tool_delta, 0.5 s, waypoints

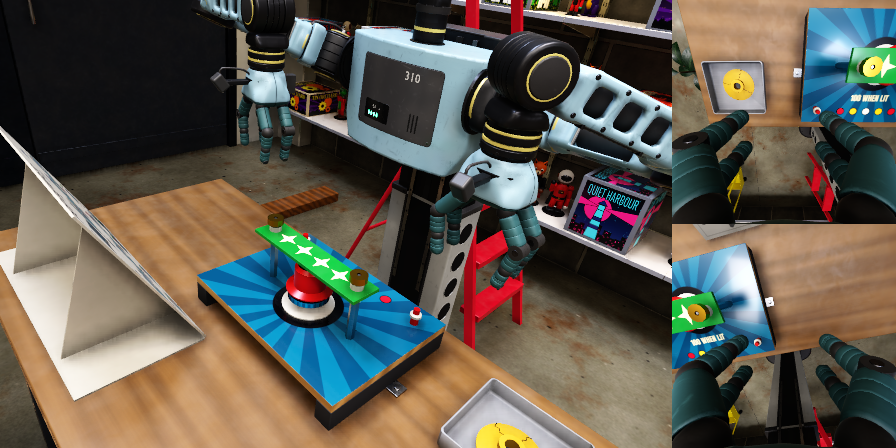R -98 297 788, 0 100 -1, -52 0 85, 70, tips 18 -43 131, 19 43 131, -19 43 131, -19 -43 131. L 202 295 477, 0 100 0, -68 0 73, 69, tips 18 43 131, 19 -43 131, -19 -43 131, -19 43 131. Base. Camera 534, 5 49 87, 99 -10 0

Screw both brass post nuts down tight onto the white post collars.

R496507497499499477500t500500500i500500500m500500500r500500500 L500500500500500502501t500500500i500500500m500500500r500500500 B500500500
